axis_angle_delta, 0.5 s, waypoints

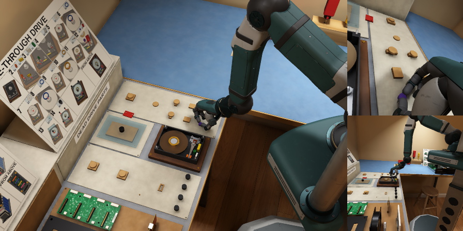R 449 248 0, -5 21 -98, 97 23 0, 2, tips 18 33 106, 19 58 108, 7 44 71. Base. Camera -340 606 1145, 59 -19 -79, -31 -95 0

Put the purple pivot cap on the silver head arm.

position: -2.4 1.7 3.3; rotation: -0.65 -0.46 -0.61 0.3; gripper: 0.0; thumb: 0.0 0.2 -0.1; index: 0.1 -0.4 -0.1; middle: 0.0 0.0 -0.5
base: 0.0 0.0 0.0
